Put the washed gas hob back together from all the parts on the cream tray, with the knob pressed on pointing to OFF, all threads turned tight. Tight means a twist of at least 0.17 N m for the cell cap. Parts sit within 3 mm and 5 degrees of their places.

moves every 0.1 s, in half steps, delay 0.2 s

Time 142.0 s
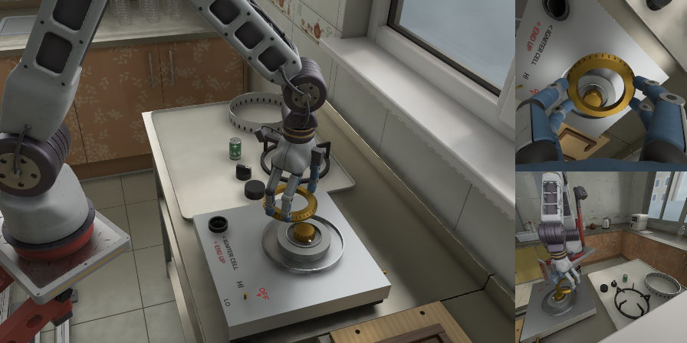C536 R526654435500600500551500586092t518445647i518553647m482552647r482448647e453531433

R512528486t500533496i500451490m500452490r500550489
R504514495t500534496i500450490m500451489r500551489
Rt500536496i500448489m500450489r500552488
Ri500447488m500448488r500553487
Rt499537495i500446487m500447487r500554486
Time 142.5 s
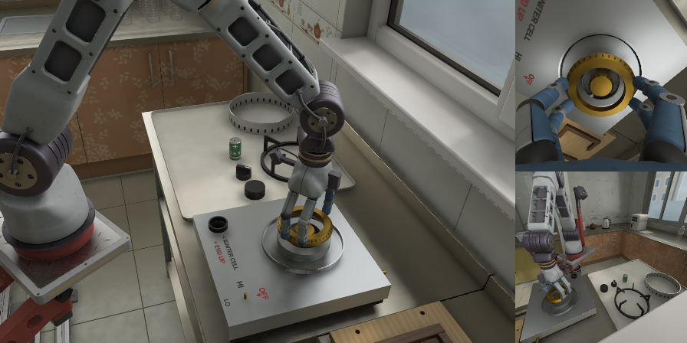C536 R530659430500600500551500586091t519446647i518553647m482551647r482448647e458534430

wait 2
R501514502
R501528502
R500530500
R500520500
R500510500
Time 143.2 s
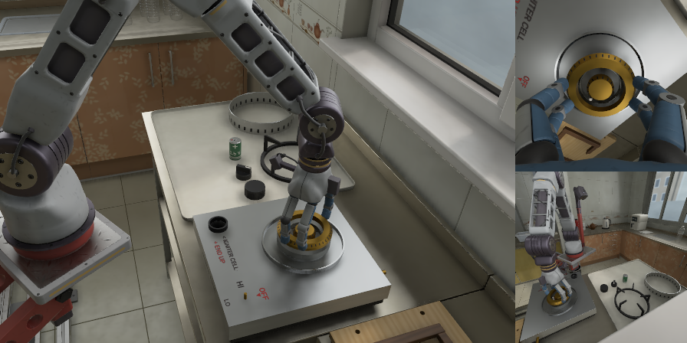C536 R530663430500600500551500586091t518446647i518553647m482551647r482448647e461536430

hold
hold
R500500500
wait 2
Rt500529498i501458494m501459493r501542493
Rt500510500i500485500m500485500r500515500
Rt500499500i500500501m500500501r500500501
Ri500501500m500501500r500499500
hold
Rt500499500i500501500m500500499r500500499
Rt500498500i500502500m500502500r500498500
